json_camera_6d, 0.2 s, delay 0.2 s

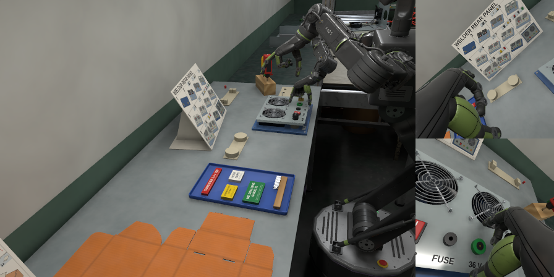R 458 -184 1593, 5 87 48, -81 -25 53, 53, tips 10 1 125, 22 96 127, 4 41 84, -10 41 61, -22 40 53. L 287 -243 1183, 8 88 47, 93 10 -36, 61, tips 14 -6 125, 19 -31 88, 4 -132 119, -9 -33 67, -19 -34 62. Base. Camera 690, -7 -88 -47
{"right": {"position": [0.458, -0.184, 1.593], "rotation": [-0.585, 0.417, -0.695, -0.809, -0.252, 0.530], "gripper": 0.053, "thumb": [0.010, 0.001, 0.125], "index": [0.022, 0.096, 0.127], "middle": [0.004, 0.041, 0.084], "ring": [-0.010, 0.041, 0.061], "little": [-0.022, 0.040, 0.053]}, "left": {"position": [0.287, -0.243, 1.183], "rotation": [0.362, -0.467, 0.807, 0.929, 0.105, -0.356], "gripper": 0.061, "thumb": [0.014, -0.006, 0.125], "index": [0.019, -0.031, 0.088], "middle": [0.004, -0.132, 0.119], "ring": [-0.009, -0.033, 0.067], "little": [-0.019, -0.034, 0.062]}, "base": [0.000, 0.000, 0.000]}

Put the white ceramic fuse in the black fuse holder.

{"right": {"position": [0.458, -0.185, 1.593], "rotation": [-0.586, 0.417, -0.695, -0.809, -0.252, 0.531], "gripper": 0.072, "thumb": [0.014, -0.013, 0.122], "index": [0.017, 0.107, 0.123], "middle": [0.005, 0.045, 0.075], "ring": [-0.010, 0.041, 0.064], "little": [-0.021, 0.040, 0.059]}, "left": {"position": [0.288, -0.243, 1.183], "rotation": [0.362, -0.467, 0.807, 0.929, 0.106, -0.356], "gripper": 0.061, "thumb": [0.014, -0.005, 0.125], "index": [0.019, -0.031, 0.088], "middle": [0.004, -0.132, 0.119], "ring": [-0.010, -0.033, 0.067], "little": [-0.018, -0.034, 0.062]}, "base": [0.000, 0.000, 0.000]}
